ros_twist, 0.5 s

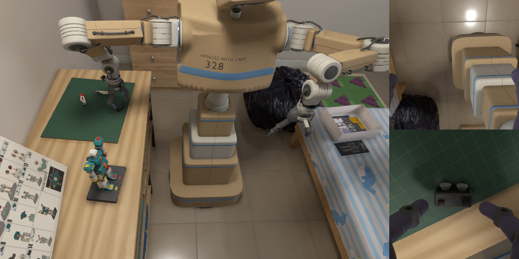R 3 -498 834, 1 0 -100, -79 62 0, 58, tips 0 -38 146, 0 37 147. L 346 220 1026, 0 0 -100, 0 -100 0, 126, tips 0 75 146, 0 -74 147. Base. Camera 906 -231 1784, -61 9 -79, 6 100 7

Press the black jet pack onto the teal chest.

right_twist: {linear: {x: 0.001, y: -0.001, z: -0.045}, angular: {x: 0.00, y: 0.00, z: 0.00}}
right_gripper: {position: 0.058}
right_thumb: {thumb_x: 0.000, thumb_y: 0.000, thumb_z: 0.000}
right_index: {index_x: 0.000, index_y: 0.000, index_z: 0.000}
left_twist: {linear: {x: 0.000, y: 0.000, z: 0.000}, angular: {x: 0.00, y: 0.00, z: 0.00}}
left_gripper: {position: 0.126}
left_thumb: {thumb_x: 0.000, thumb_y: 0.000, thumb_z: 0.000}
left_index: {index_x: 0.000, index_y: 0.000, index_z: 0.000}
cmd_vel: {linear: {x: 0.000, y: 0.000}, angular: {z: 0.000}}
